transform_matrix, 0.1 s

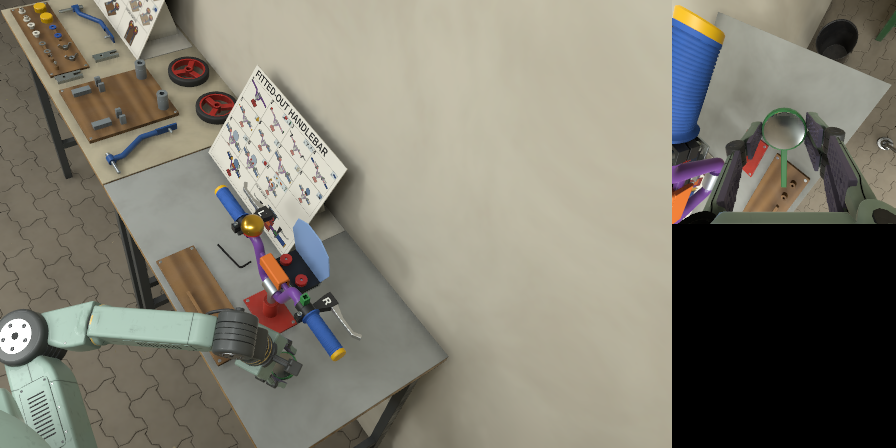R 632 147 146, 43 -1 -90, -80 -47 -37, 54. Base. Camera 304 -256 1263, 44 45 -78, 82 -55 14
matrix: 0.421 -0.801 0.426 0.632 -0.884 -0.468 -0.008 0.147 0.206 -0.372 -0.905 0.146; gripper: 0.054
base: 0.000 0.000 0.000

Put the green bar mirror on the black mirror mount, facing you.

matrix: 0.509 -0.597 0.620 0.638 -0.756 -0.655 -0.011 0.158 0.412 -0.463 -0.785 0.190; gripper: 0.045
